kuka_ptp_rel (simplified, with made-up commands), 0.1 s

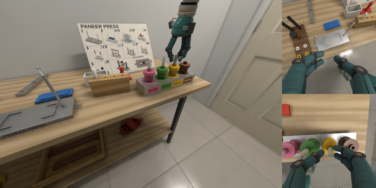R joints 64 72 -52 90 81 -87 122, 509 -385 136, 10 -5 -99, -2 -100 5, 23, tips 0 -20 145, 12 19 146, -12 20 147. L joints 65 83 -44 126 -96 77 -54, 437 250 233, 37 -16 -91, -40 -92 -1, 24, tips 0 21 145, 12 -20 147, -12 -20 146. Torso joints 484. Base. Head -27 36. Camera 186 -40 255, 72 -37 -59, -46 -89 0

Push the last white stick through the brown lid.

R: PTP_REL {A1 1.26, A2 0.61, A3 -0.65, A4 0.16, A5 0.90, A6 -0.35, A7 0.05}
R: GRIP(26.0)
L: PTP_REL {A1 0.03, A2 0.04, A3 0.05, A4 0.03, A5 0.03, A6 0.01, A7 0.01}
L: GRIP(23.9)
